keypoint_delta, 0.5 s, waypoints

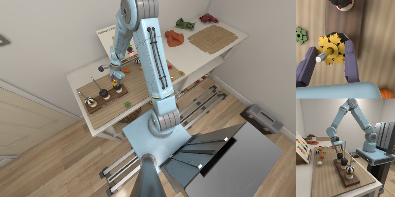R -249 562 438, -35 84 -42, -77 0 63, 47. Camera 702, 0 89 46, 100 0 0

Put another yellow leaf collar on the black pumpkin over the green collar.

R501509499508500493488499511
